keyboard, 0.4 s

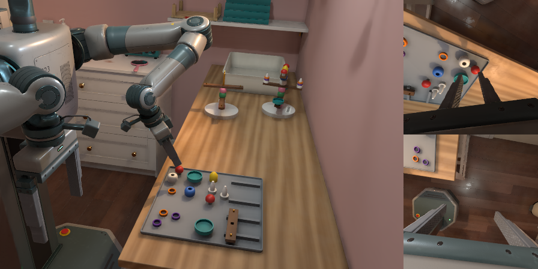R -263 472 531, 0 100 0, -16 0 -99, 128. L -61 613 972, 37 91 18, -42 -1 91, 41. Base. Camera 698, 2 47 88, 100 -5 0

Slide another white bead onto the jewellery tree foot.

L> a2 f4 s8
